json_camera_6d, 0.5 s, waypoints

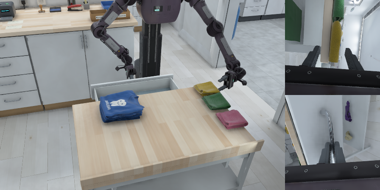R -69 -83 1906, 24 88 -40, -15 44 88, 10. L 498 -63 1699, -79 40 -47, -7 -81 -58, 60. Base. Camera 1713, 2 -82 -56
{"right": {"position": [-0.069, -0.083, 1.906], "rotation": [-0.960, 0.147, -0.238, -0.151, 0.443, 0.884], "gripper": 0.010}, "left": {"position": [0.498, -0.063, 1.699], "rotation": [0.613, 0.426, -0.665, -0.066, -0.812, -0.581], "gripper": 0.060}, "base": [0.000, 0.000, 0.000]}

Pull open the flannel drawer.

{"right": {"position": [-0.071, -0.086, 1.910], "rotation": [-0.960, 0.147, -0.238, -0.152, 0.442, 0.884], "gripper": 0.000}, "left": {"position": [0.497, -0.062, 1.699], "rotation": [0.613, 0.426, -0.665, -0.066, -0.812, -0.580], "gripper": 0.060}, "base": [0.000, 0.000, 0.000]}
